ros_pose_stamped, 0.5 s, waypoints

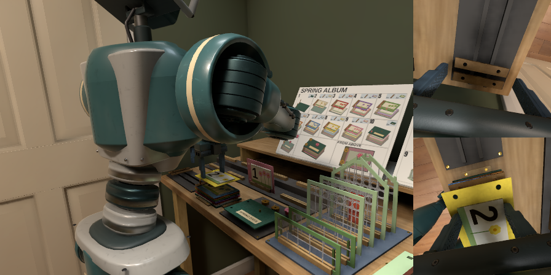R 355 150 85, 0 0 -100, 97 -24 0, 71. L 426 425 56, 0 1 -100, -97 25 0, 110. Base. Camera -300 -516 409, 68 71 -20, 71 -70 -7
right_pose: {position: {x: 0.3553, y: 0.1503, z: 0.0851}, orientation: {x: 0.787, y: 0.617, z: 0.002, w: 0.001}}
right_gripper: {position: 0.0708}
left_pose: {position: {x: 0.4260, y: 0.4250, z: 0.0556}, orientation: {x: -0.614, y: 0.789, z: 0.002, w: 0.002}}
left_gripper: {position: 0.1095}
base: {forward: 0.0000, left: 0.0000, turn_left: 0.000}

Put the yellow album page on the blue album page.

right_pose: {position: {x: 0.3568, y: 0.1553, z: 0.0740}, orientation: {x: 0.787, y: 0.617, z: 0.003, w: 0.001}}
right_gripper: {position: 0.0613}
left_pose: {position: {x: 0.4260, y: 0.4249, z: 0.0557}, orientation: {x: -0.614, y: 0.789, z: 0.002, w: 0.002}}
base: {forward: -0.0002, left: 0.0000, turn_left: 0.000}
